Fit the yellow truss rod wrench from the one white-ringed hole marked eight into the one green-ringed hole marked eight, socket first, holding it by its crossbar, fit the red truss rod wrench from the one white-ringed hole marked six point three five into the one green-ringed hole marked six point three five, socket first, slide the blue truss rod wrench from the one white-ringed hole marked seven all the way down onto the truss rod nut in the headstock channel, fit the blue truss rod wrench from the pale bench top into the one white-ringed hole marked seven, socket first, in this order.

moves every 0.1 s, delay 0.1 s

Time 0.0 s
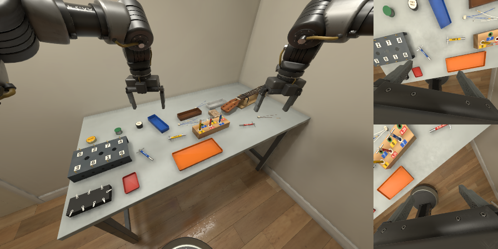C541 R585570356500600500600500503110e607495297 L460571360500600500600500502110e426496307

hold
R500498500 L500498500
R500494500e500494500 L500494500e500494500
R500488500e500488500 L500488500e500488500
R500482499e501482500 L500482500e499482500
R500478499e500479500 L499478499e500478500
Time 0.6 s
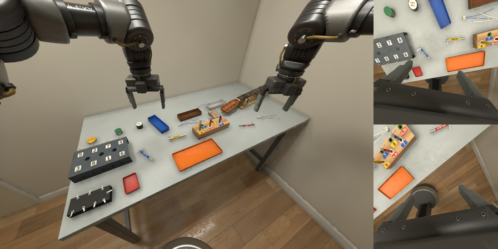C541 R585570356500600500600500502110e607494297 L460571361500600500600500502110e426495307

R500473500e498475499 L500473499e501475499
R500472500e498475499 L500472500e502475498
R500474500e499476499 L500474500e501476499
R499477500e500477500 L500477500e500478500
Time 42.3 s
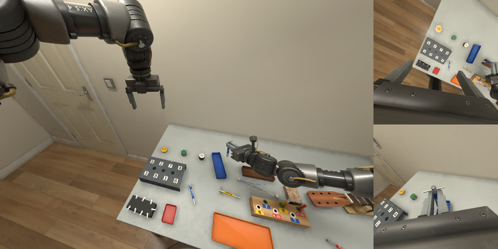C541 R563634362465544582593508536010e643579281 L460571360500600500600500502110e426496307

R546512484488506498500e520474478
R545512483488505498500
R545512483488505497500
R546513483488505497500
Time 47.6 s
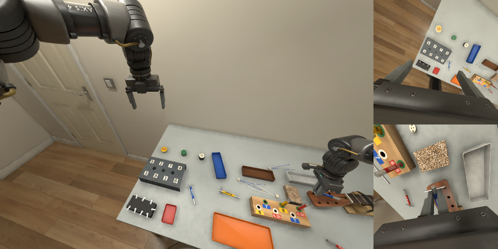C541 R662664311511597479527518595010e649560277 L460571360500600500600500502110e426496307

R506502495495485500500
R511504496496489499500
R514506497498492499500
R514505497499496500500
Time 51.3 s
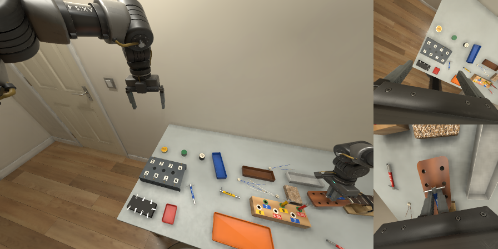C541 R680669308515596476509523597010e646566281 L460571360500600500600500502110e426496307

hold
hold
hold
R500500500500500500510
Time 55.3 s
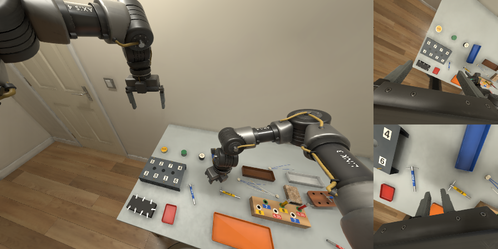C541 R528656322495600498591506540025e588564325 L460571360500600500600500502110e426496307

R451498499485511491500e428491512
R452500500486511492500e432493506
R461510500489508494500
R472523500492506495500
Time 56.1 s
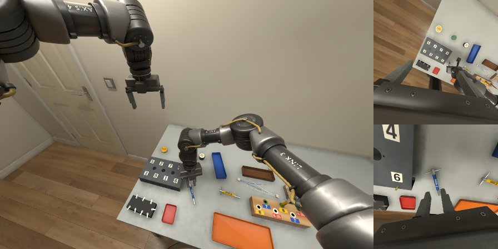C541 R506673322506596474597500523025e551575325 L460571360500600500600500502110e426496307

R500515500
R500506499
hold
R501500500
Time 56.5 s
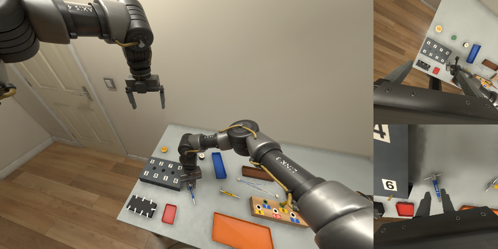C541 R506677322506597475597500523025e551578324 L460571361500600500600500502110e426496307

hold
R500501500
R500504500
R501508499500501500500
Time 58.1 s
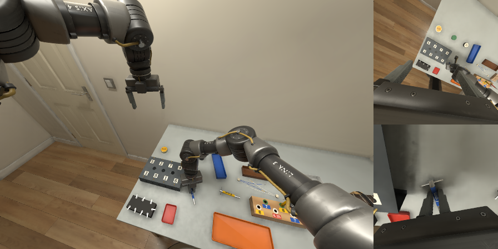C541 R507686321505597475597501522010e550583323 L460570360500600500600500502110e426496307

hold
hold
R500495500
R500489500
R500480500
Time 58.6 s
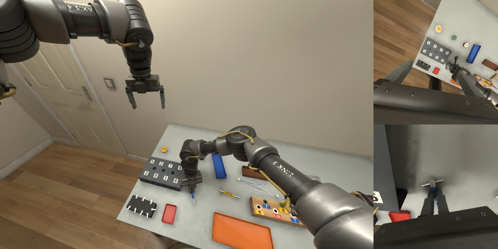C541 R507684321505597475597501522010e551582323 L460571360500600500600500502110e426496307

R501474500
R501476500
R500483500500500499500
R500492499
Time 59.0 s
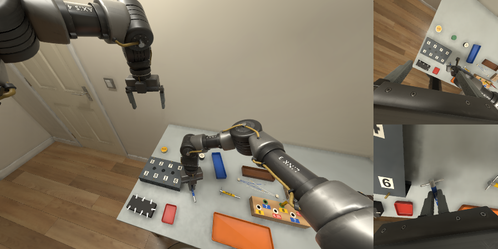C541 R507676321505597475597500522010e553577325 L460570361500600500600500502110e426496307

hold
hold
R500500500
hold
B498500495
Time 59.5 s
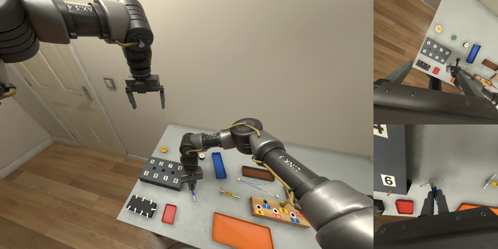C541 R507675321506597475597500522010e553576325 L460570360500600500600500502110e426496307

B491500482
L501499499 B483501463
L504498497 B476501447
R504498497 B472502439
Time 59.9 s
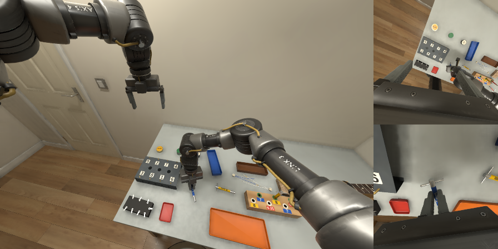C541 R507675320506597475597500522010e554576324 L460571360500600499600500502110e427496306

B471502439
B475501447
B481501462
B490500480
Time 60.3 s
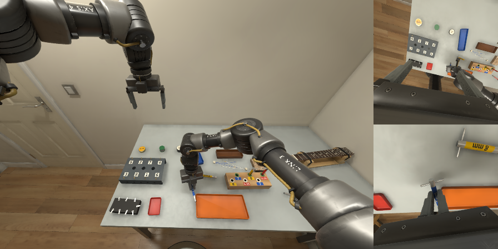C540 R507675321505597475597500522010e552576326 L460570361500600500600500502110e425496308

R497501502 L495502503
R498501502 L497501502
hold
hold
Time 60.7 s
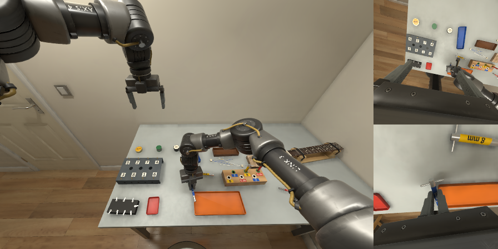C541 R507675320506597475597500522010e553576324 L460571360500600500600500502110e426496306

hold
R504498500502500501500
R509498502504499502500
R518497505508498504500
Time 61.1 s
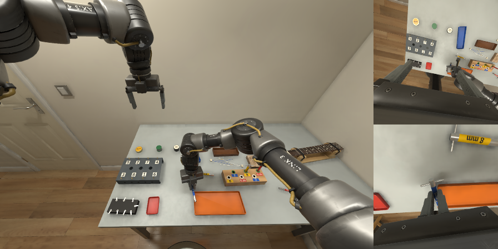C541 R509674321505597477597500523010e556576326 L460570360500600500600500502110e426496307

R526495506511497505500
R534493507514497507500
R538491508516496508500
R540490508517496509500e563491493
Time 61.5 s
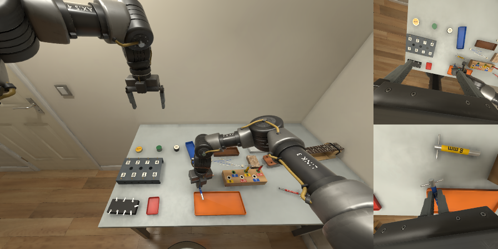C541 R523671324495600499596505529010e576573326 L460570360500600500600500502110e426496307

R540490508518496509500e562491488
R540489508518496508500
R539488509517496508500
R539486508517496509500
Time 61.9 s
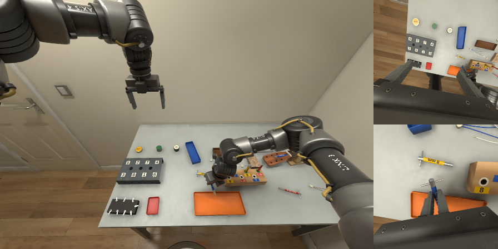C541 R536668327485597519593508535010e602570320 L460571360500600500600500502110e426496307

R540485508518495509500
R539484507518496509500
R539484508518496508500e567506440
R539484507518496508500e562505434
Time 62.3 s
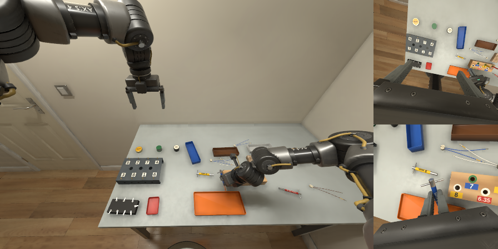C541 R552662331472587541590509542010e630572300 L460571360500600500600500502110e426496307

R539484508518496509500e553503432
R540484508518496509500
R540485508519495509500
R539489507519495509500
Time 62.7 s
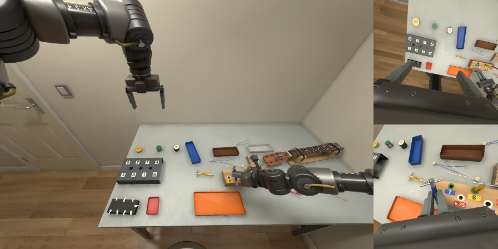C541 R568655334460571558586508550010e648572275 L460570360500600500600500502110e426496307

R540492508519496509500
R539496508518496509500
R540498507518496509500
R539500506518496508500
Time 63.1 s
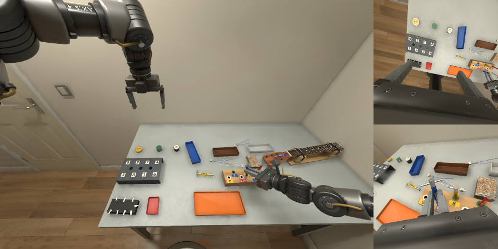C541 R584653337449549570582505556010e653573261 L460570360500600500600500502110e426496307

R538501505518496508500
R531504504515496507500
R524506503511497505500e494517505
R514507502507499503500
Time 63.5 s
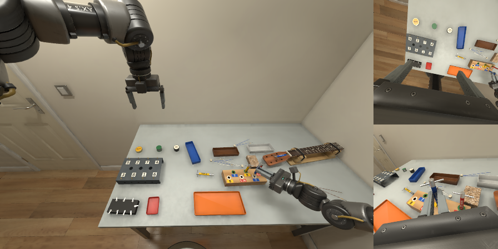C541 R597654339441529575579501562010e652579260 L460570360500600500600500502110e426496307

R507506501
R501504500501500501500
hold
hold
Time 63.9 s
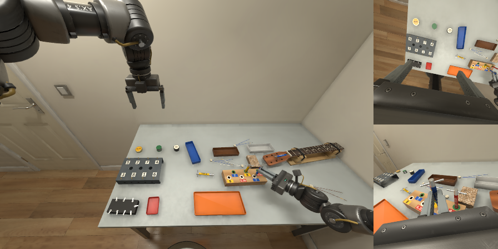C541 R599656339440526576579500562010e651581261 L460570360500600500600500502110e426496307

hold
R500501500
R500502500
R500504500501500500500
R500506500
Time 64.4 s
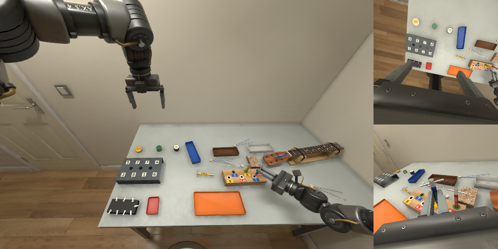C541 R599657339440525576579500562010e651582261 L460570360500600500600500502110e426496307

R500508500
R500509500
R500513500
R500516500
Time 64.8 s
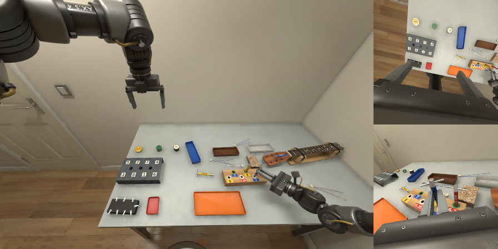C541 R599660339440525576579500562010e649586262 L460570360500600500600500502110e426496307

R500516500
R500514499
R500511500
R500507500
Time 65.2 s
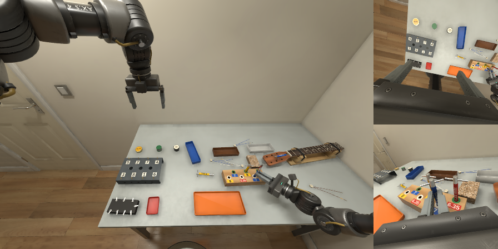C541 R599666339440525576579500562010e646591263 L460570360500600500600500502110e426496307

R500503500
hold
hold
hold
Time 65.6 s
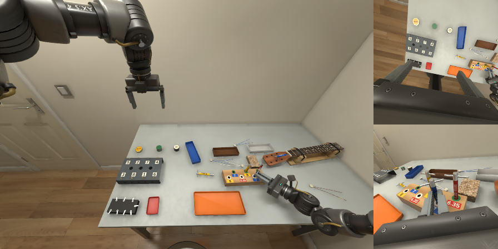C541 R599667339440524576579500562010e646592264 L460570360500600500600500502110e426496307

R500500500500500500500
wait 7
R500500500500500500510
R500500500500500500508
hold
hold
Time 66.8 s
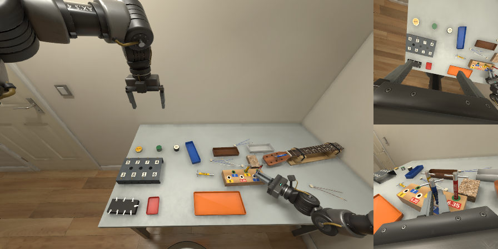C541 R599667339440525576579500562020e646592263 L460570360500600500600500502110e426496307

R500500499
R502500496
R506499492499500499500
R511496487
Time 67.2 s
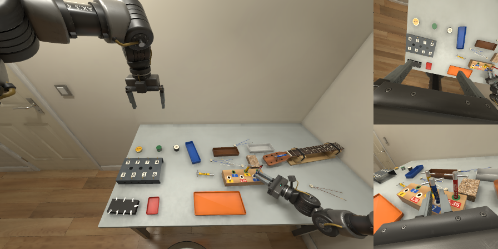C541 R600667337440525576579500562018e647591262 L460570360500600500600500502110e426496307

R514492482500500500500
R515485479
R515477480
R513470483
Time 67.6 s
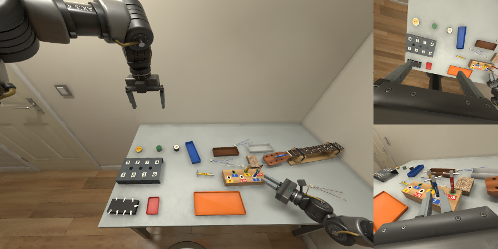C541 R606662330441525576579500562018e651584257 L460570360500600500600500502110e426496307

R510469487
R506474491
R504483494
R502492497
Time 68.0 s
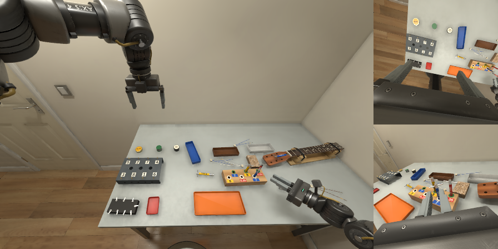C541 R609652326441525576579500562018e656575251 L460570360500600500600500502110e426496307

hold
hold
hold
hold
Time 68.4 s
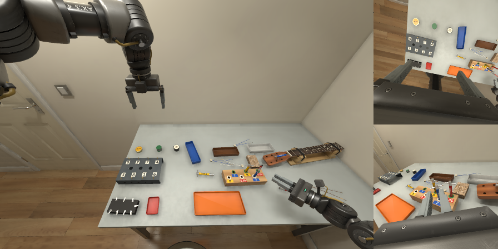C541 R610651325440525576579500562018e656574250 L460570360500600500600500502110e426496307

hold
hold
hold
hold
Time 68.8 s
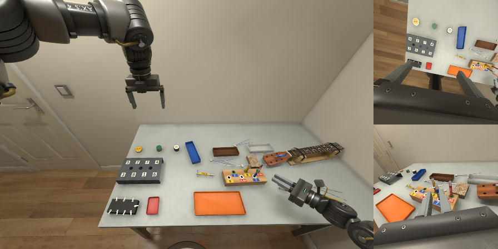C541 R610651325440525576579500562018e656574250 L460570360500600500600500502110e426496307

hold
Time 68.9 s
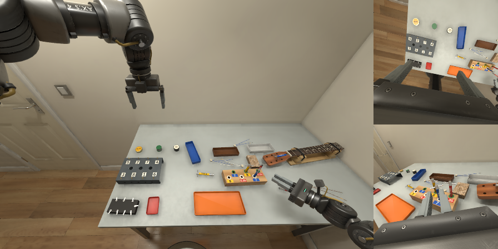C541 R610651325440525576579500562018e656574250 L460570360500600500600500502110e426496307

hold
hold
hold
hold
hold
R500499500
done
